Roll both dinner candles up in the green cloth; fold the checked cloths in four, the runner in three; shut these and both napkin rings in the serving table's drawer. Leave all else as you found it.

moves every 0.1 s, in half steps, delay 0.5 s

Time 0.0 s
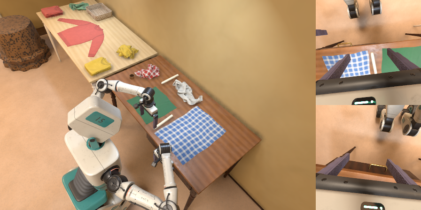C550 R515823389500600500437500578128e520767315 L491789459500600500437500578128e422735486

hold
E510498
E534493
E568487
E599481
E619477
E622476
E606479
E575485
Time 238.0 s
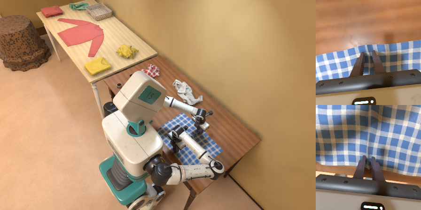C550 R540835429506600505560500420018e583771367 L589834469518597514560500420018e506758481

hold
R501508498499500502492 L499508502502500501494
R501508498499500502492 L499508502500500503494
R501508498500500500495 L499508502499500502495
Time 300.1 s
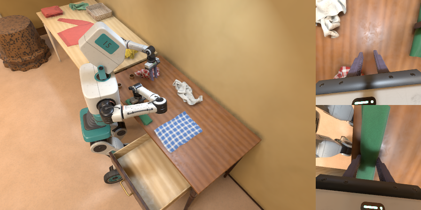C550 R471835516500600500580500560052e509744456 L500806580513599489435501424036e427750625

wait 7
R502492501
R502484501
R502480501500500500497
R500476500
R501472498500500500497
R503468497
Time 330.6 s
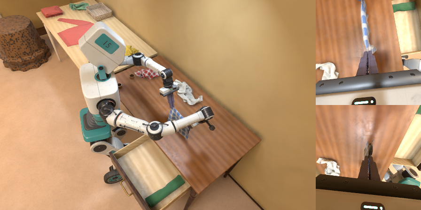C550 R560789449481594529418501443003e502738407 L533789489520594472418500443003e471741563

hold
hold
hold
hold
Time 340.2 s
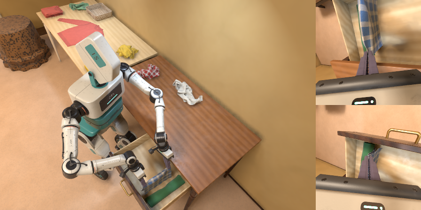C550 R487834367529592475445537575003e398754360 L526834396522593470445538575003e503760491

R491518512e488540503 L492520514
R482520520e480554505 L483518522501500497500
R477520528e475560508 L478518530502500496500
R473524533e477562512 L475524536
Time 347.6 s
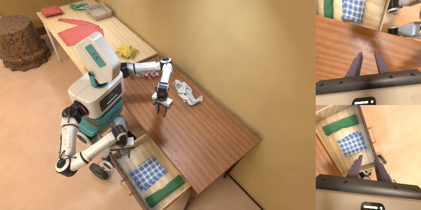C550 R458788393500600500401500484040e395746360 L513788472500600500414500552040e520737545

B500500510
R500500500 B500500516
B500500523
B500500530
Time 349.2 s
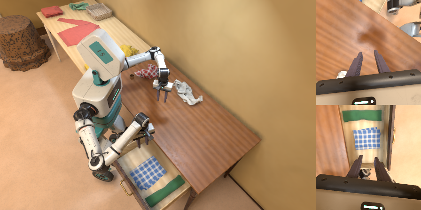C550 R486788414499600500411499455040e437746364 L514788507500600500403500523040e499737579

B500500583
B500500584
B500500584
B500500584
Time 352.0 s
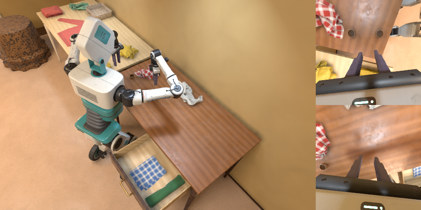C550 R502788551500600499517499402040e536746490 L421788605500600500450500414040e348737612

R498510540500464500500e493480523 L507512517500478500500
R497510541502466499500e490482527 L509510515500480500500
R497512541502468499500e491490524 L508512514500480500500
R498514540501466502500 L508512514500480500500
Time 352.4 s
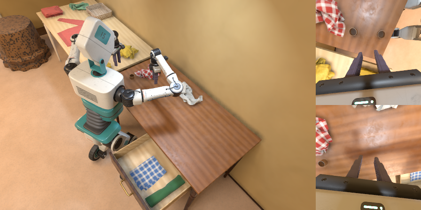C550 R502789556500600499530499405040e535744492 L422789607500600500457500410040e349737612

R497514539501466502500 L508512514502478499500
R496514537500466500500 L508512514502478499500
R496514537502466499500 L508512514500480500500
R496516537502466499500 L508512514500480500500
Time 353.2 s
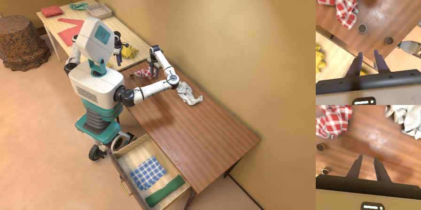C550 R500794573500600499574499433040e530741506 L426794613500600500489500401040e352739612

R494518536500464500500 L513516513502482499500
R495518538500464500500 L511518514500480500495
R495520538502466499500 L512518516500480500500
R496520537502466499496 L514518515500480500500
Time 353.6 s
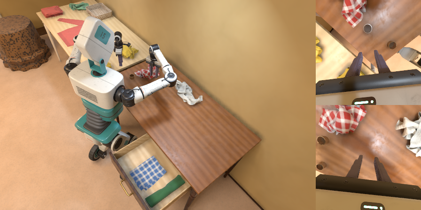C550 R500798582500600499589499454040e527742512 L428797617500600499504499400040e353740612

R496520537500464500500 L513518513500480500500
R495522535500464500500 L511520514500480500496
R494524534503466501500 L512518512500482500500
R494524534503466501497 L512516512502482499500
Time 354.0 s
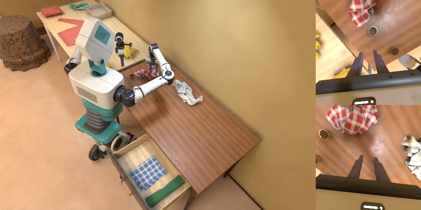C550 R498802590500600499598500479036e523744519 L430800620500600500519500402035e356741613

R493526532502468499500 L509512511502484499500
R492526530500468500500 L506512510500484500497
R493528527500470500500 L506508506500486500500
R494530525502472499500 L504504502500488500500
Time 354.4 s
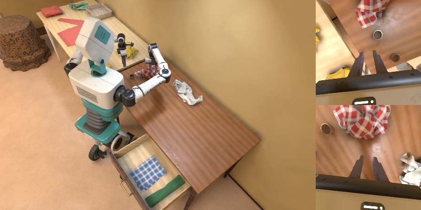C550 R497807598500600499600500509032e517746526 L433805623500600499535499406031e360744613

R492532521502478499500
R492534518500486500497 L500502500
R494540517500490500500
R494538517502490499500
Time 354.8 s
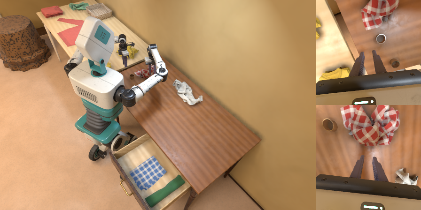C550 R496812604500600499595500530029e513748531 L435807625500600500545500411028e361744613

R494524510
R499508503
hold
hold
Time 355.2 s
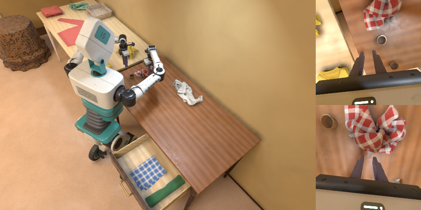C550 R494820609500600499590500543029e508751535 L435808625500600500548500412028e361745613

hold
hold
R495508503
R492518507
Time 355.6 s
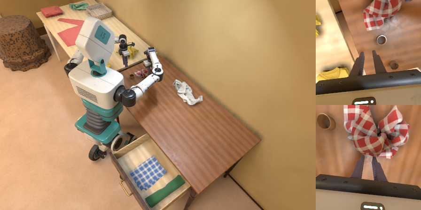C550 R494824610501600500588500547026e505754536 L435808625500600500548500412028e362745613

R494522506
R498522501
R500520500
R500518500
R500518500
R500518500
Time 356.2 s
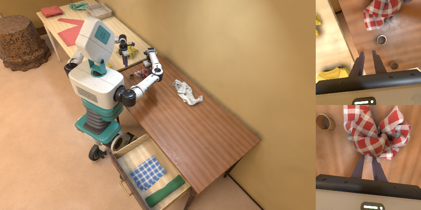C550 R493826611501600500589500546026e504755537 L435808625500600500548500412028e361745613

R498518501
R498516501
hold
hold
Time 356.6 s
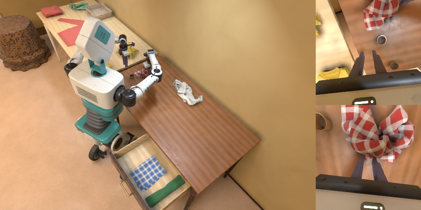C550 R493831611501600500589499546026e504757537 L435808625500600500548500412028e361745613

hold
hold
hold
R502502499
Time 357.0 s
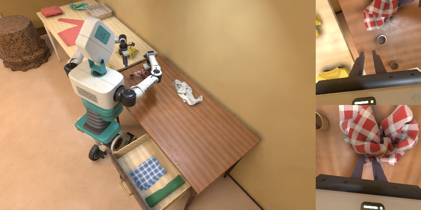C550 R492834611501600500589500546026e503759537 L435808625500600500548500412028e361745613

R502504499
R500508500
R500508500
hold
R500508500
R500506500498500501494
hold
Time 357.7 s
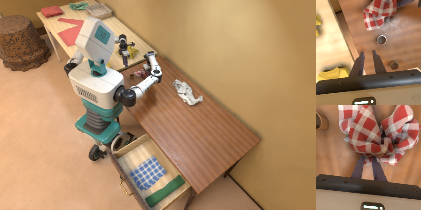C550 R493835611501600500589499546026e503759537 L435808625500600500548500412028e361745613

hold
hold
hold
R499508498
hold
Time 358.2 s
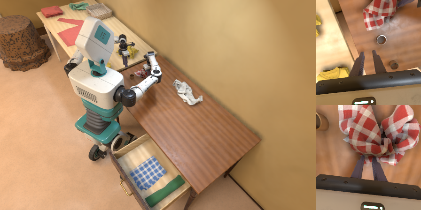C550 R493835611500600500589500546026e503759537 L435808625500600500548500412028e361745613

R499506498
hold
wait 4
R499508498
hold
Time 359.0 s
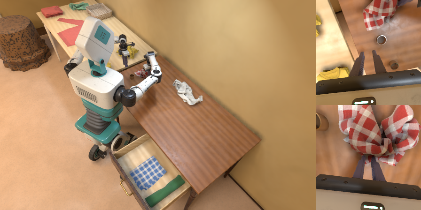C550 R493835611500600500589500546020e503759538 L435808625500600500548500412028e361745613

hold
R499506498
hold
hold
hold
R499508498
hold
hold
R499506498
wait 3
R499508498
hold
hold
R499506498
hold
hold
R499508498
hold
R499506498
hold
hold
R499508498
hold
hold
R499506498
hold
hold
R499508498
hold
R499506498
hold
hold
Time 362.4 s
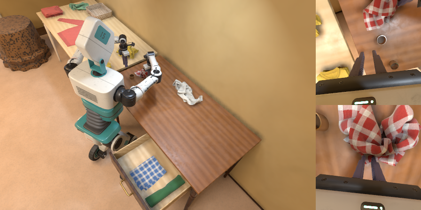C550 R493835611500600500589500546020e503759538 L435808625500600500548500412028e361745613

R499508498
R499508498500498500494
hold
R499506498
hold
hold
R500508500498500501497
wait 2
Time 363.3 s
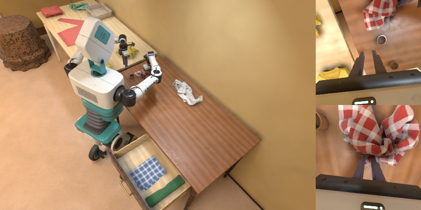C550 R493835611501600501588499547020e503759537 L435808625500600500548500412028e361745613

R499506498500500500494
R499506498500500500494
R500508500500500500495
hold
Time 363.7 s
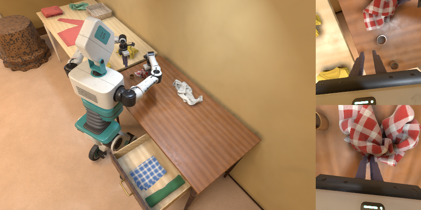C550 R493835611500600500588500547012e503759538 L435808625500600500548500412028e361745613

hold
hold
hold
R499506498
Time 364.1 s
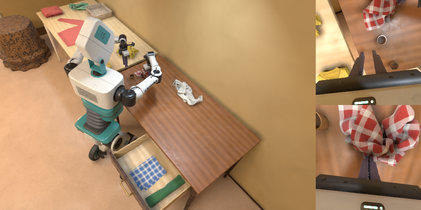C550 R493835611500600500588500547003e503759537 L435808625500600500548500412028e361745613

hold
R500508500
hold
hold
R501496495501500502500 L512510505500496500500
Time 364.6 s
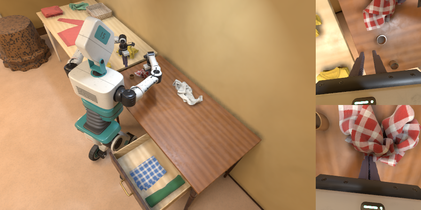C550 R493835611500600500588500547002e503759537 L435808625500600500548500412028e361745613

R506486490504500502500 L523520507500492500500
R509476488505500504500 L530524508500490500500
R508470486506500506500 L533524508500490500500
R511468479506500506500 L539526512502492499500
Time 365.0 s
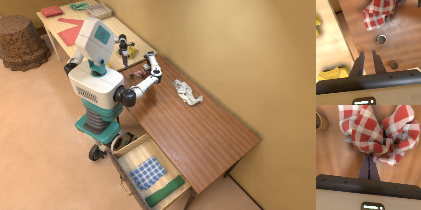C550 R493835611500600500588500547002e503759537 L435808625500600500548500412028e361745613

R515468475507500508500 L545528513502492499500
R519466473509500507500 L549528513500492500500
R520466472509500507500 L550530514500494500500
R517470474507500508500 L544532511502496499500
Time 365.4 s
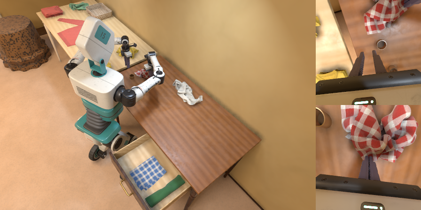C550 R494831609498600503588500547002e508758534 L440812626500600499553500415028e366746612

R516476479507500508500 L534532510502496499500
R511484487506500506500 L523530507
R507490491 L514530504
R502494496504500502500 L507532500
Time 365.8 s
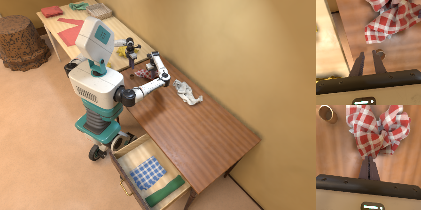C550 R498823603493599511588501547002e520755523 L452819630500600499559499419028e380750609

R502496499 L504530500
R501500497 L504518500
hold
hold
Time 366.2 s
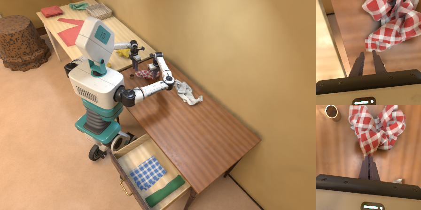C550 R500819600489598515588503547002e524755517 L457825631500600499560500420028e386752607

hold
hold
L502502496
L507506491500504500500
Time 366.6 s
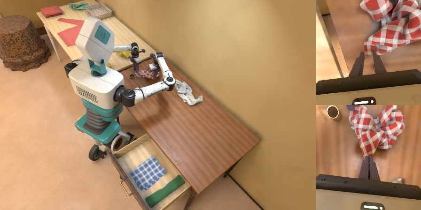C550 R501819599488598516588503547002e525755515 L458830631500600500560500420028e387755606

L507510491
L504512495500504500500
L502512496
L502512499
L500512500
L500512500
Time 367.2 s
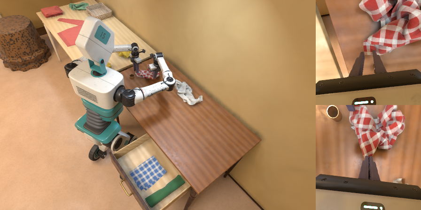C550 R501819599488598516588503547002e525755515 L459831630500600500559500419028e388756605

L502508499
hold
hold
hold
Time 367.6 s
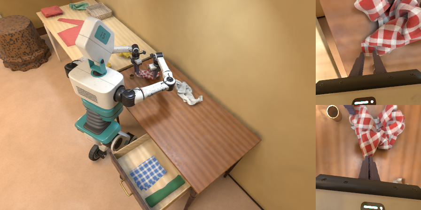C550 R501819599488598516588503547002e525755515 L459833630500600500558500418028e389757605

L500502500
L500504500
L500506500
L500506500500500500497
